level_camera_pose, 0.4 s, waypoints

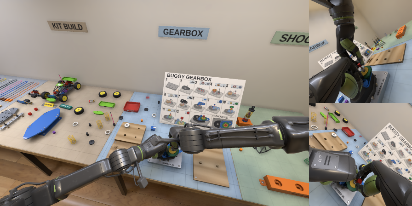R 85 521 324, 0 100 -1, -5 1 100, 10, tips 15 34 124, 24 58 125, 6 60 125, -10 41 57, -22 41 51. L 52 559 324, 46 83 32, -69 56 -46, 0, tips 21 -44 81, 17 -50 125, 6 -44 75, -10 -40 67, -22 -39 59. Base. Camera 624, 0 65 76, 100 0 0
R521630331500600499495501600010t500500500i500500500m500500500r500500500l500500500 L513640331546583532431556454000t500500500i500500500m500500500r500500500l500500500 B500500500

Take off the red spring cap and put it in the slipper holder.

R521630331500600499495501600000t500507498i499496499m500497499r500501499 L513644331543585530429553453000i501508497m500501500
